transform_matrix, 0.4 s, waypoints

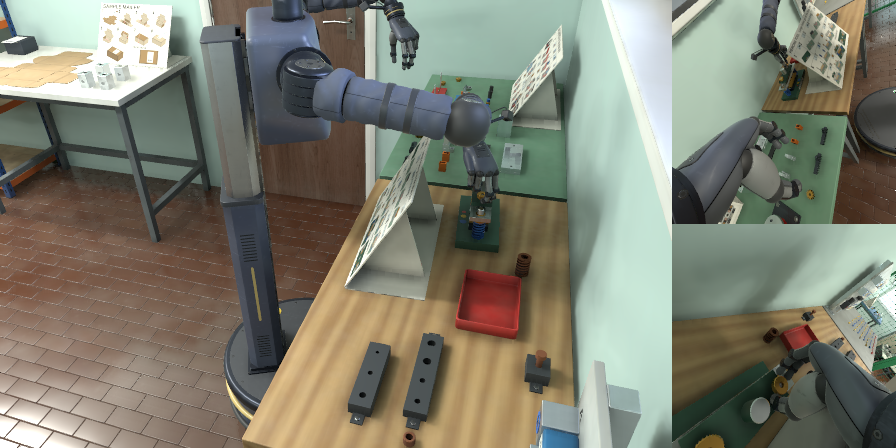R 499 -190 933, -1 0 -100, 9 -100 0, 28, tips 15 24 124, 24 68 125, 6 68 125, -10 41 60, -22 40 55. L 418 399 1093, 0 0 -100, -33 94 0, 57, tips 15 -11 124, 24 -82 125, 6 -83 126, -10 -40 66, -21 -40 59. Base. Camera -6 -1329 1672, 9 82 -56, 99 -13 -4
right matrix: 0.996 0.087 -0.005 0.499 0.087 -0.996 -0.002 -0.190 -0.005 0.001 -1.000 0.933; gripper: 0.028; thumb: 0.015 0.024 0.124; index: 0.024 0.068 0.125; middle: 0.006 0.068 0.125; ring: -0.010 0.041 0.060; little: -0.022 0.040 0.055
left matrix: -0.944 -0.330 0.002 0.418 -0.330 0.944 -0.001 0.399 -0.001 -0.002 -1.000 1.093; gripper: 0.057; thumb: 0.015 -0.011 0.124; index: 0.024 -0.082 0.125; middle: 0.006 -0.083 0.126; ring: -0.010 -0.040 0.066; little: -0.021 -0.040 0.059
base: 0.000 0.000 0.000

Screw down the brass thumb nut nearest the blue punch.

right matrix: 0.709 0.705 -0.004 0.501 0.705 -0.709 0.001 -0.191 -0.002 -0.003 -1.000 0.933; gripper: 0.027; thumb: 0.015 0.026 0.124; middle: 0.006 0.067 0.125; ring: -0.010 0.039 0.064; little: -0.021 0.039 0.058
left matrix: -0.944 -0.330 0.002 0.417 -0.330 0.944 -0.001 0.399 -0.001 -0.002 -1.000 1.094; gripper: 0.056; ring: -0.010 -0.040 0.065
